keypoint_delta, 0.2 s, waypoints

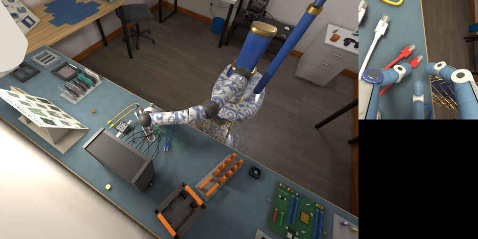R -115 903 611, 3 71 70, 87 -36 33, 25, tips 0 -20 147, 17 10 147, -18 10 147. Base. Camera 953, 6 85 52, 100 -7 0

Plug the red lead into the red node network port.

R501509510506498504499501499t500500500i500500500m500500500 B500500500
